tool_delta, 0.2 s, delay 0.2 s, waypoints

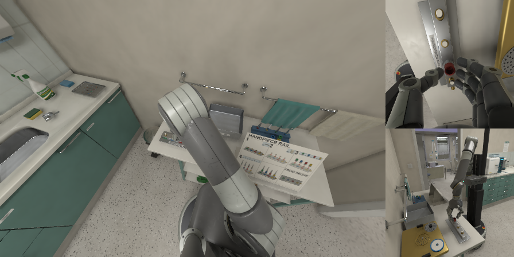R -90 800 497, 4 100 9, 49 -10 86, 28, tips 0 -26 176, 30 23 178, 0 25 178, -30 23 178. Base. Camera 904, 0 82 57, 100 0 0

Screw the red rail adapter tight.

R498500499500510397501t500500500i500500500m500500500r500499500 B500500500
